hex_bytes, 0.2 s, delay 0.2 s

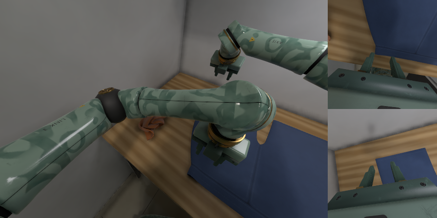R 274 300 489, 30 86 41, 80 1 -60, 45. L 130 352 135, 1 100 -1, 80 -1 -60, 45. Base. Head 7 47. Camera 1259, 0 74 68, 100 0 0

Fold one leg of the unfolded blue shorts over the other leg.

7D77E08CC8008008009747ED810888800800800985800800800800800
